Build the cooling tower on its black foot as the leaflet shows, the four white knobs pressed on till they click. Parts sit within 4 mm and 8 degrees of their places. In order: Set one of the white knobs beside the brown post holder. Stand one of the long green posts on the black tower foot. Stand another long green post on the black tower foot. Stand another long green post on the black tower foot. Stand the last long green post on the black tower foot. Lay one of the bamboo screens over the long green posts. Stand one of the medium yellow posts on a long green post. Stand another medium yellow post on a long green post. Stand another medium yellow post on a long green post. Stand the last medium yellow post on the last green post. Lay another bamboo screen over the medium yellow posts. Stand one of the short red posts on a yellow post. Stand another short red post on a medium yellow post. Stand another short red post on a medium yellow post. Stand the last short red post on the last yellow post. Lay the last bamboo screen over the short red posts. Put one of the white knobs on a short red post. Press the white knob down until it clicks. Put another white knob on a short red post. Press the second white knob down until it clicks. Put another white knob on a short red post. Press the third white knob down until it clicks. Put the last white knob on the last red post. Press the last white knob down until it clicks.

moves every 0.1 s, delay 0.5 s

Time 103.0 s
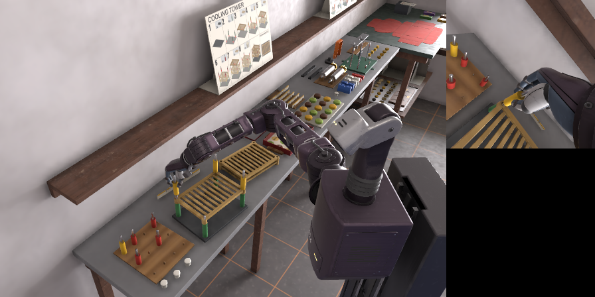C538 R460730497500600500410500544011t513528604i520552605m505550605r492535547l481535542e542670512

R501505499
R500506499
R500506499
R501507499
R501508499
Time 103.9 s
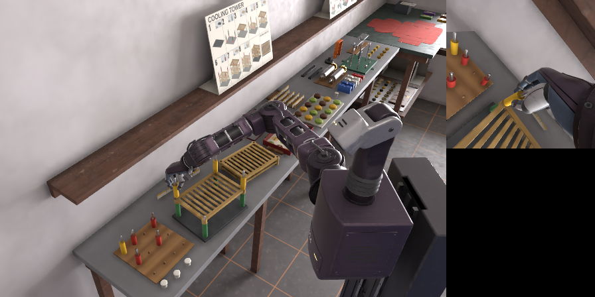C538 R460734496500600500410500544011t513528605i520552605m505550605r492535547l481535542e542671512

Rt501510497i499494498m500495498r500501500
Rt500503499i500498499m500498499
Rt500499500i500501500m500501500r500499500
Rt500497500i500504500m500503500r500499500
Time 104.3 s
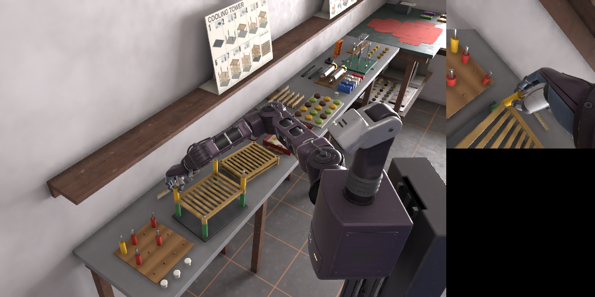C538 R460736496500600500410500544011t513528605i520552605m505550605r492535547l481535542e541672511

Rt500496500i500505500m500505500
hold
Ri500501500
Rr500499503l500500502
R500497499t500496500i500503500m500504500l500499503
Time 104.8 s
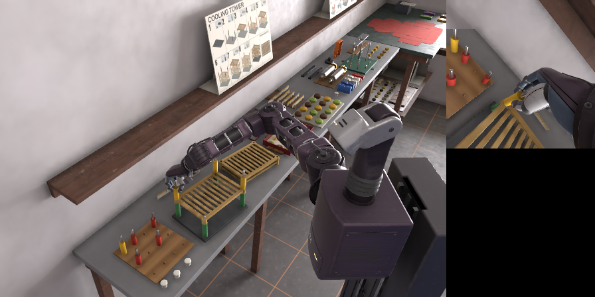C538 R460736496500600500410500544012t513527605i520552605m505551605r492536547l481535542e541672511

R499487498r500499506l501498505
R496477494l500499503
R485477483
R472485470r500500502l500500501e468498487
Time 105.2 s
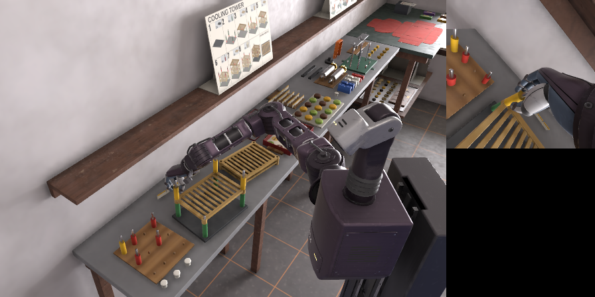C538 R460737496500600500410500544021t513523605i520557605m505556605r492535547l481535542e541672511

R462497462r500500502l501499503e456504479
R458505459e453506474
R460511459
R461512460
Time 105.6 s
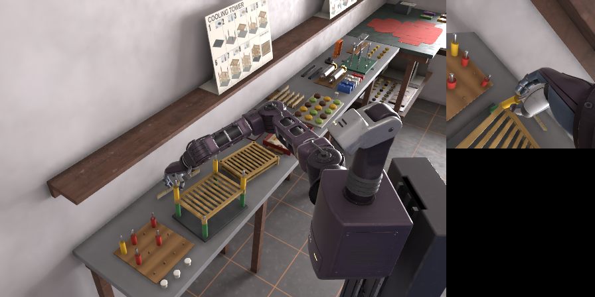C538 R459731495500600500410500544027t512519605i520560605m505559605r492534553l482533547e541671512

R460512460
R460513460
R460515461
R463517463
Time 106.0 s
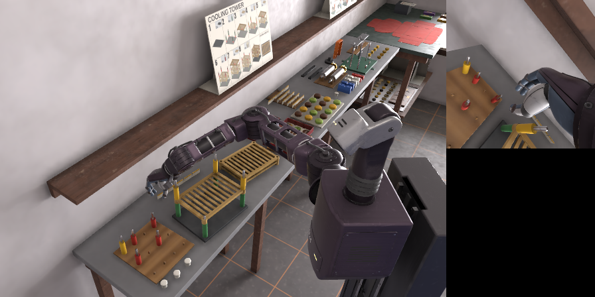C538 R445731482500600500410500544028t512519605i520560605m505559605r492534555l482532550e527672505

R469518470
R478518478
R487516487
R494513494
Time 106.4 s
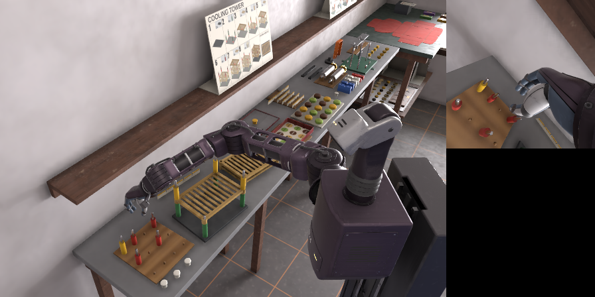C538 R431735469501600500410501544028t512519605i520560605m505559605r492534555l482532550e511676491

R499508498
R501505499
R501503500
hold
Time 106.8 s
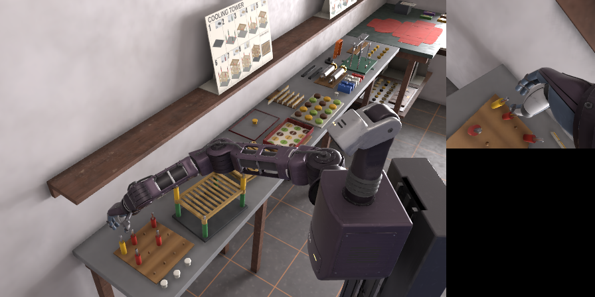C538 R418743457501600500410501544028t512519605i520560605m505559605r492534555l482532550e501681475

hold
hold
R501509499
R501519499e498507492
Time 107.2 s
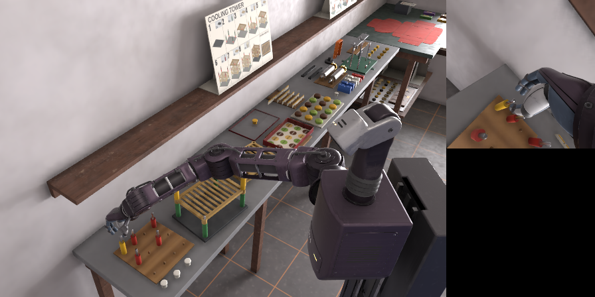C538 R417746456500600500410500544028t512519605i520560605m505559605r492534555l482532550e499684471

R501526499
R501525499
R502523499
R501518499
R501511500
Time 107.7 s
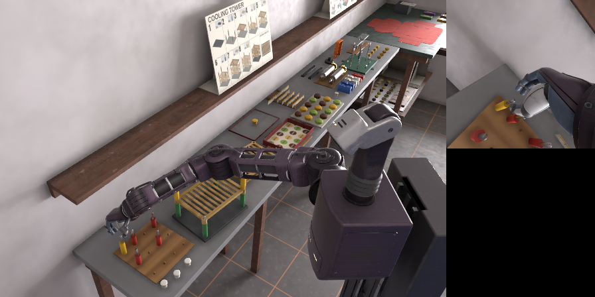C538 R417747456500600500410500544028t512519605i520560605m505559605r492534555l482532550e499685471

hold
hold
Rt500506500i499496500m500495500
hold
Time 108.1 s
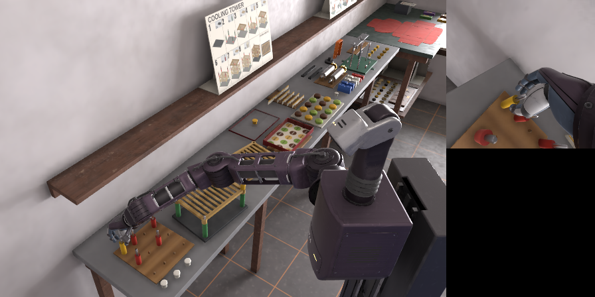C538 R417757456500600500410500544028t512519605i520560605m505559605r492534555l482532550e499689467

Ri500496500m500495500
Rt500505500i500496500m500495500
Rt500505500i500496500m500495500
Rt500505500i500496500m500495500
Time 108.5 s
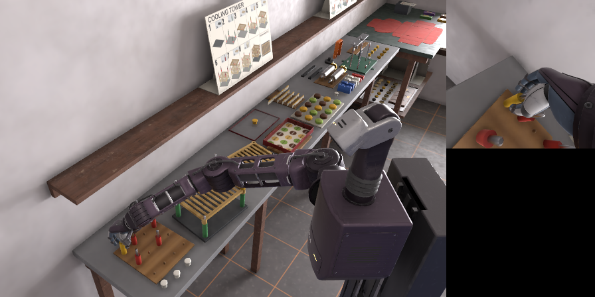C538 R417760456500600500410500544028t512519605i520560605m505559605r492534555l482532550e499691465

Rt500500499i500495500m500499500
Rt500503499i500499500m500499499
Rt501509497i499498499m500497498l500501499
Rt501514496i499497498m500495497r500500498l500500498
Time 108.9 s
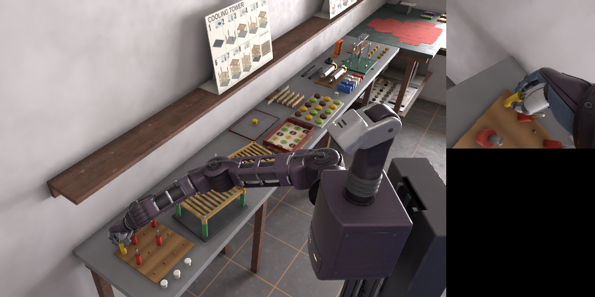C538 R417760456500600500410500544017t513525605i520555605m505554605r492534555l482532550e499691465

R501498499t501510497m500496498
R501493499r500500497l501500498
R501485499m500495499l501500498
R503475499500498500500r500500498
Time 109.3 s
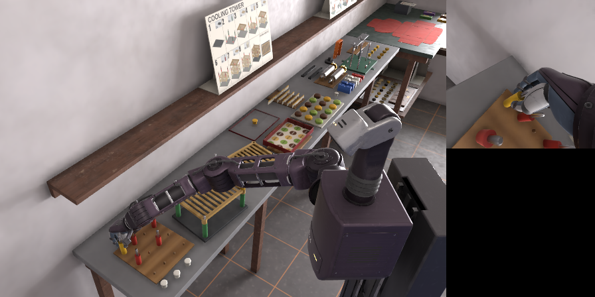C538 R417760456500600500410500544014t512525605i520552606m505551606r492534555l482532550e499691465

R507468500500495500500r500500498l500500498
R520463504500491500500
R535463508500487500500r500500498l500500498e524475553
R548468511500485500500t500510497i499495499m500494497r499500498l500501498
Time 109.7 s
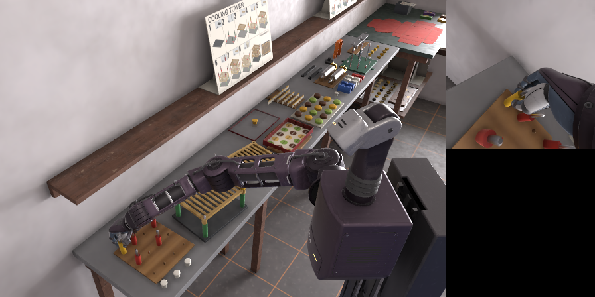C538 R417760456500600500410500544012t513528604i520553605m505551605r492534553l482533548e499691465

R555474513500485499500t500512497
R558479513500486499500r500501498
R559481513500487499500t501512496r500501499l500501499
R559483513500489499500
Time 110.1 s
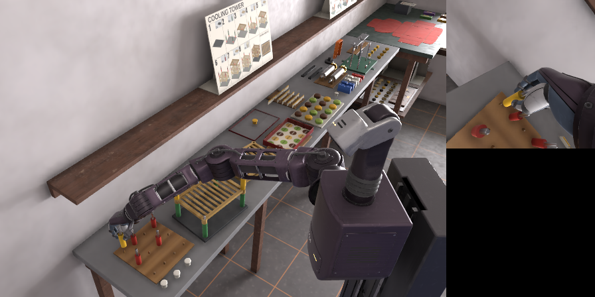C538 R420749457500600500408500539012t513528604i520553605m505551606r492533551l483533546e501685474

R560485513500491499500i499494498r500501499
R560487513500493499500
R560488513500494499500
R558489513
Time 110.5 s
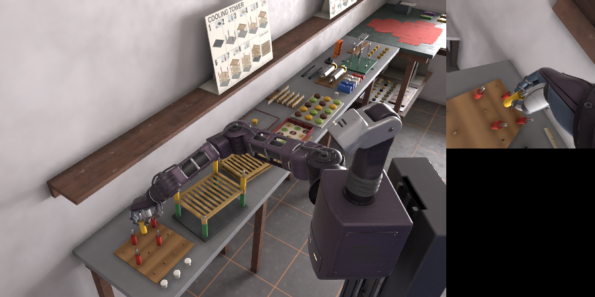C538 R439738461500600500402500521011t513528605i520553605m506551605r492534549l482534544e515677495

R555491512500497499500
R545496509500495499500r499501500l500501500
R532501506500492500500
R517503503500492500500
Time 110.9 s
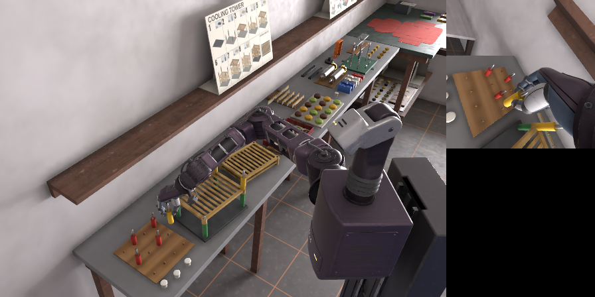C538 R461732467500600500400500509011t513528604i520552605m506551605r492535547l482535543e534673508

R508504501500493499500
R502503500
R500502500500497499500
hold
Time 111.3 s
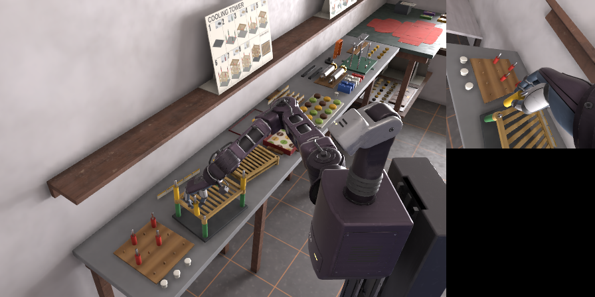C538 R481729471500600501400500504011t513528604i520552605m506551605r492535547l482535543e553668515

R500500499
hold
hold
hold
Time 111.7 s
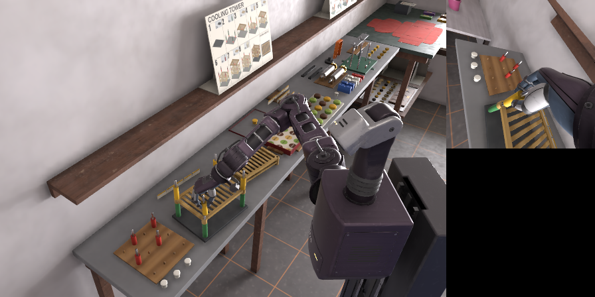C538 R486730473500600501400500495011t513528604i520552605m506551605r491536547l482535543e558667516

hold
R499500498
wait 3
R500501499499500501500
hold
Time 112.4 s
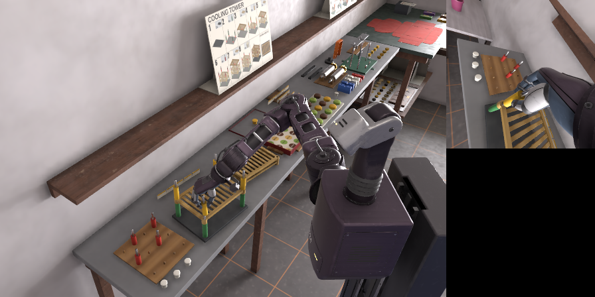C538 R486731473500600500400501493011t513528604i520552605m506551605r491536547l482535543e559667516

R500502500499500502500
R500502500
R500504499499500501500
R500505499
R499507499
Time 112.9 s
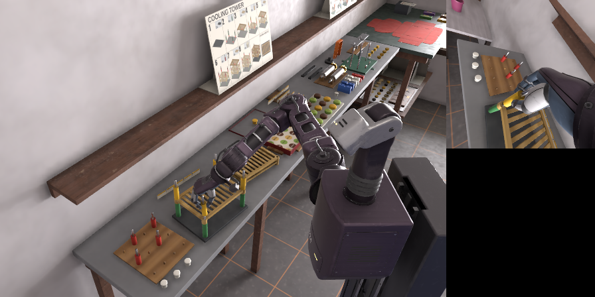C538 R485731472500600500400500493011t513528604i520552605m506551605r491536547l482535543e558667516

R500507499
R500508499
R500509499
R500507499500500501500
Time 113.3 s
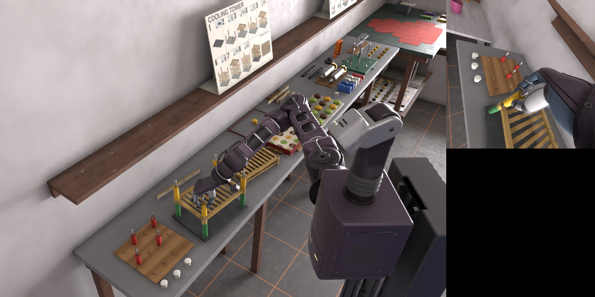C538 R485732473498600499400498493011t513528604i520552605m506551605r491536547l482535543e559667516

hold
hold
hold
Rt500509498i500496499m499495499
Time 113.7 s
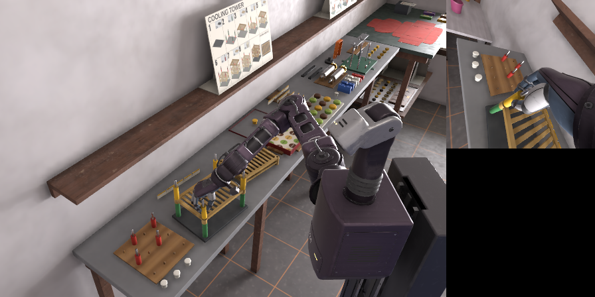C538 R485735473498600498400498493011t513528604i520552605m506551605r491536547l482535543e558668516

Rt500503500i500499500m500498500
Rt500499500i500501500m500501500
Rt500497500i500503500m501504500
Ri500504500
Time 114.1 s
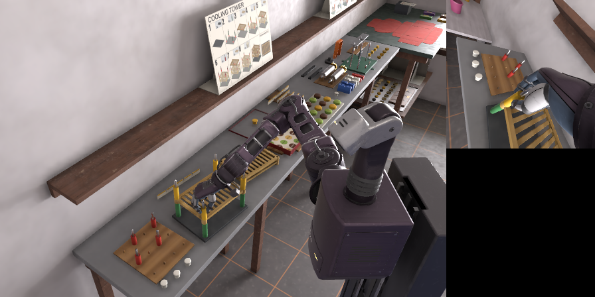C538 R485736473497600498400497493011t513528604i520552605m506551605r491536547l482535543e558668516

Rt500498500m500503500
Ri499500500
Ri500499500
R500498499
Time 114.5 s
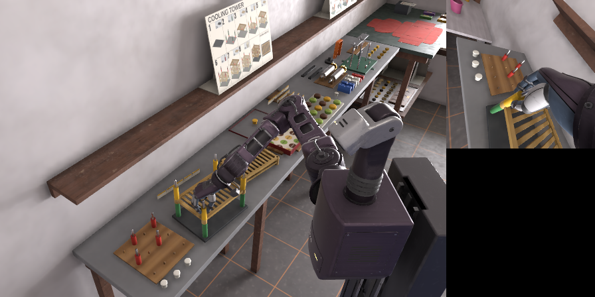C538 R485736473497600498400497493013t513526605i520553605m506551606r491536547l482535543e558668516

R500489499
R501477500t500499500m500501500r500500501l500498502
R504464503
R507457508r500500501
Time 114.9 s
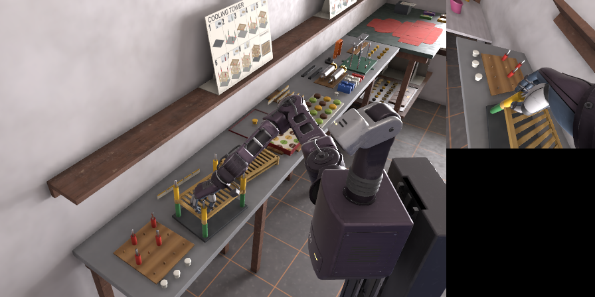C538 R485736473497600498400497493019t513524605i520556605m506555605r491536547l482535543e558668516

R513457517i500501500r500500501l501499502e534491502
R518461524r501498504l501499502e541493500
R522471528r500499503l501500504
R522481528
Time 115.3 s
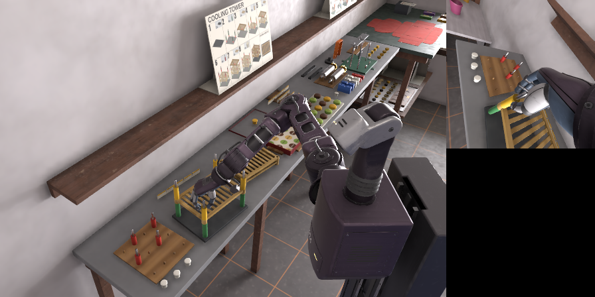C538 R485731473497600498400497493019t512523605i520555605m506556605r491536548l482534544e559667516

R517490523r500500502
R512494516
Rr500500502l500500501
R502499502r500500502
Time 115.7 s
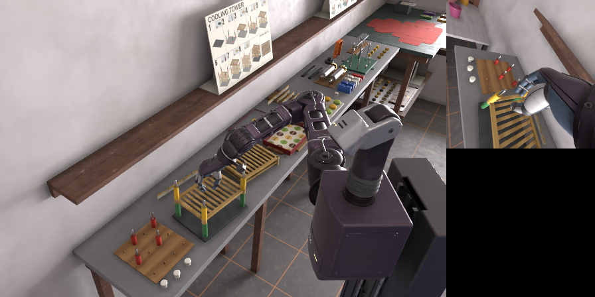C538 R490715480497600498400497493020t512523605i520556605m506556605r492534551l482533546e571664516

hold
hold
hold
B499497499
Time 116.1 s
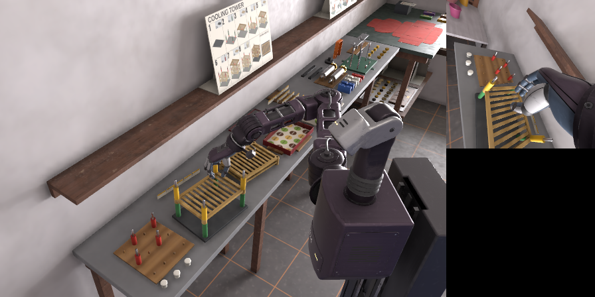C538 R497711488497600498400497493020t512523605i520556605m506556605r492534553l482533549e583661514

B497488495
B495475489
B492463483
B490454479
B488450478
B488451479
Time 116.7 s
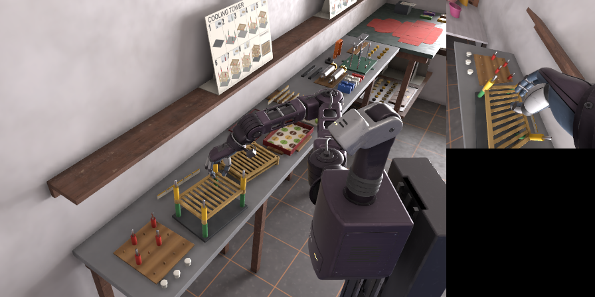C538 R497711489497600498400497493020t512523605i520556605m506556605r492534555l482533550e584661514

B489456480
R499498496 B492465484
B495476489
hold
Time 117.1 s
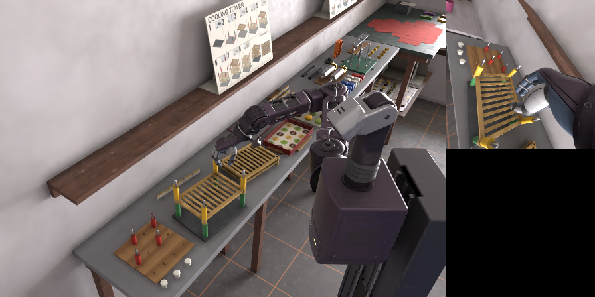C538 R504711506497600499400497498020t512523605i520556605m506556605r492534555l482533550e592661528

hold
hold
hold
hold
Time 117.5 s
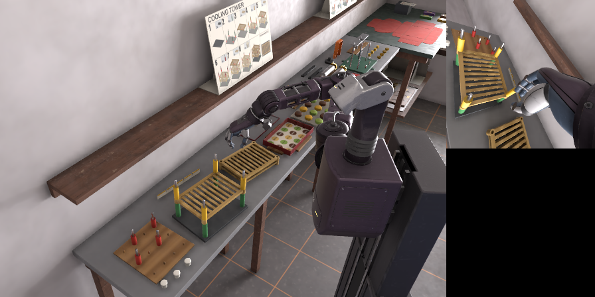C538 R515711530497600498400497503020t512523605i520556605m506556605r492534555l482533550e603661546

hold
hold
hold
hold
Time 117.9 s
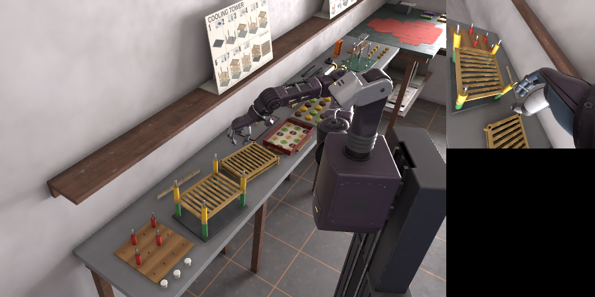C538 R515711531497600499400497504020t512523605i520556605m506556605r492534555l482533550e605661548

R500497499500496500500t500488500i500511500m500511500
R500494502500491500500t500486500i500513500m500513500
R502492507501486499500
R504493512501482499500
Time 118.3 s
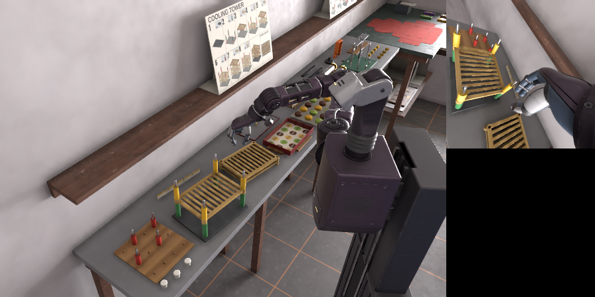C538 R516711532497600498400497504020t512523605i520556605m506556605r492534555l482533550e605661548

R507497519501481500500
R510502527501480500500
R513512536501481500500
R515520542501483499500
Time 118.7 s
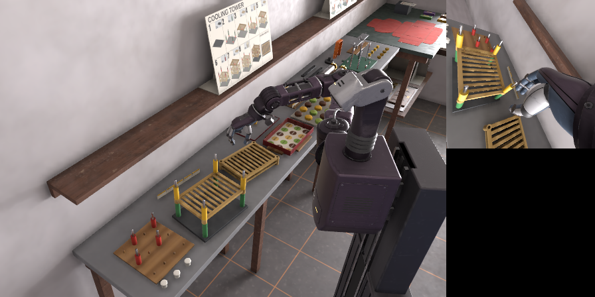C538 R516710532497600498400497499036t512515605i520564605m506564605r492534555l482533550e605661548

R515529545501485499500
R515533544501487499500e492512504
R515538541501488500500
R514542537501487500500
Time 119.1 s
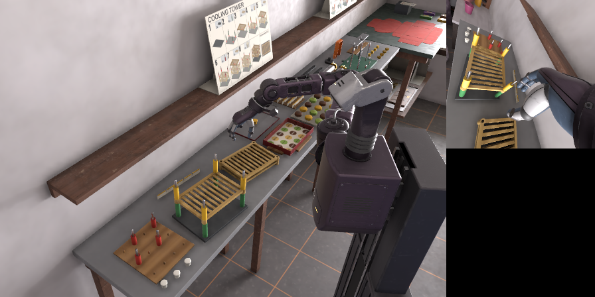C538 R518709539498600499403498476047t512509605i520569605m506569605r492534555l482533550e607660547

R512547532501486500500
R508549525501486499500
R505546516502488500500
R503539508502491500500
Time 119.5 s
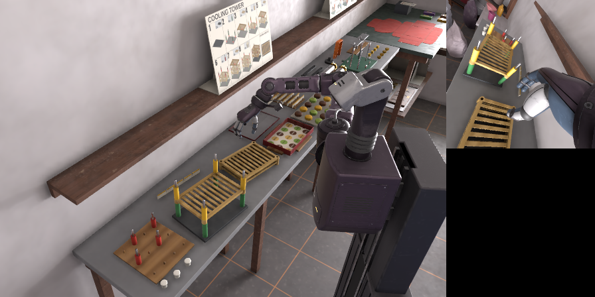C538 R524719556499600499410499457047t512509605i520569605m506569605r492534555l482533550e606663548

R502529503502493500500
R501518501
R500510499501497500500
R500506499
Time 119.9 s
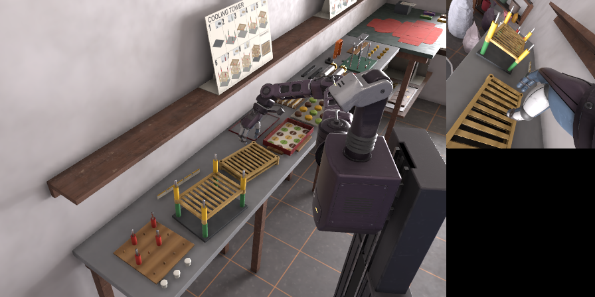C538 R529736569499600498419499442047t512509605i520569605m506569605r492534555l482533550e596667550

hold
hold
hold
hold
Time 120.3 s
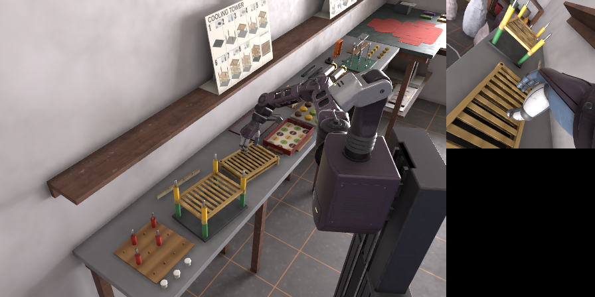C538 R530748572500600500425500434047t512509605i520569605m506569605r492534555l482533550e587669552

hold
R500499498
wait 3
R499509497
R499517497
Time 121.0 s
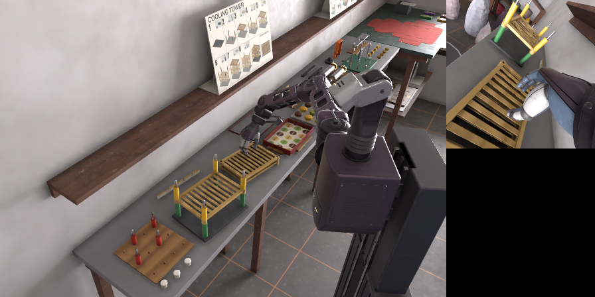C538 R530750572500600500426500433047t512509605i520569605m506569605r492534555l482533550e586669552

R499518498
R499511498
R500508498500500500500
R500507497e492503499
R500507498e494507500
R500507498499500500500e497509499
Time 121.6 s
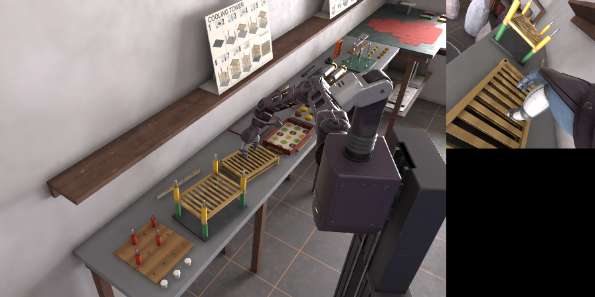C538 R530754571500600500426500433047t512509605i520569605m506569605r492534555l482533550e583670552

R501510498e497511498
R500511499e497514498
R501509499e499511498
Re499507499
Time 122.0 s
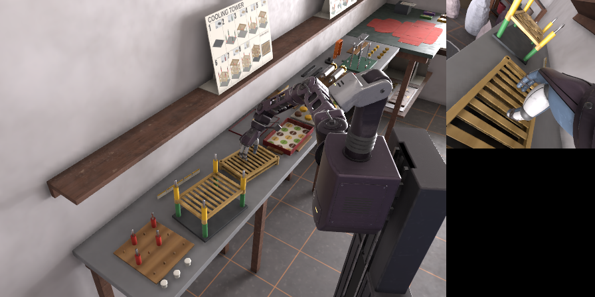C538 R529757571500600500426500433047t512509605i520569605m506569605r492534555l482533550e580671552

R500501499
hold
Rt501500500m499501500
R500500499
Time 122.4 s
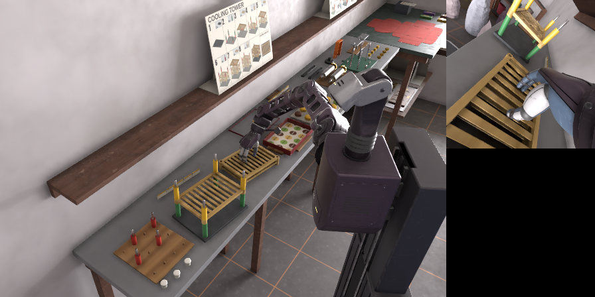C538 R529761571500600499426499433047t512509605i520569605m506569605r492534555l482533550e579674552

R500499499
Rt500501500i500495500m500495500
hold
Ri500495500
R500499499t501509499i499498500m500498499
Rr500500499l500500499
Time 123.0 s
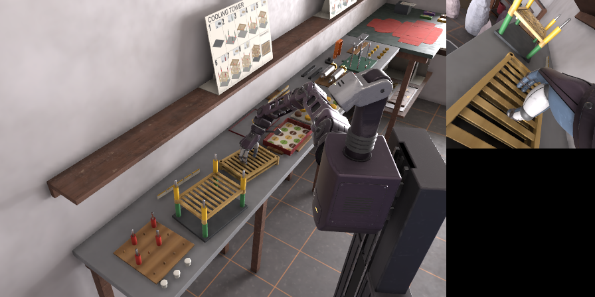C538 R530762571500600499426499433047t512510605i520569605m505569605r492534555l482533550e579675551

Rt501509499i499497499m500497499
Rt500508499i500495499m500496499r500500498l500500498
Rt500508499r500500498
Rt500509499i500496500m500495499r500500498l501500498
Rt500510499i500495500m500494499
